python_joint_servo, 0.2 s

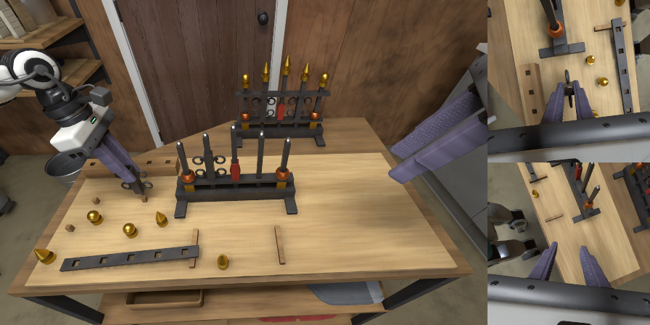R joints 126 75 -99 122 -65 87 -9, 374 -254 292, 17 29 -94, 86 -51 0, 47. L joints 92 50 -95 85 -76 79 -58, 521 247 128, -1 -26 -97, -100 2 0, 19. Torso joints 362. Base. Head -3 46. Camera 151 -4 532, 69 -4 -72, -5 -100 0
right.servo_j([2.206, 1.312, -1.735, 2.136, -1.126, 1.519, -0.163])
right.gripper.move(0.047)
left.servo_j([1.607, 0.875, -1.653, 1.477, -1.319, 1.380, -1.013])
left.gripper.move(0.019)
torso.move(0.362)
base.move(0.000, 0.000, 0.000)
head.move(-0.053, 0.801)

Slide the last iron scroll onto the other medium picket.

right.servo_j([2.206, 1.315, -1.734, 2.138, -1.126, 1.519, -0.164])
left.servo_j([1.648, 0.863, -1.632, 1.487, -1.303, 1.427, -0.980])
left.gripper.move(0.001)
head.move(-0.050, 0.801)
